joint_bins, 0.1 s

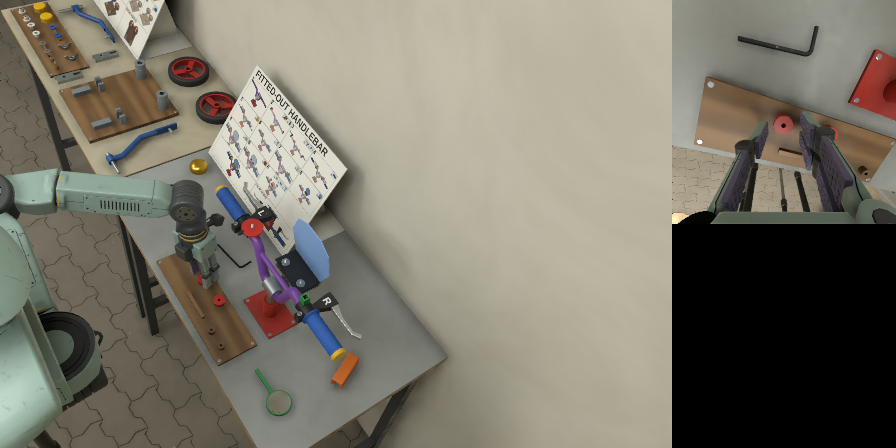R joints -96 107 86 125 71 78 -48, 570 179 48, 5 -10 -99, 34 -93 11, 40. Torso joints 599. Base. Camera 256 -554 1263, 44 45 -78, 82 -56 14

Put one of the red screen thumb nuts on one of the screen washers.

129 127 130 129 130 127 127 85 128 128 128 128
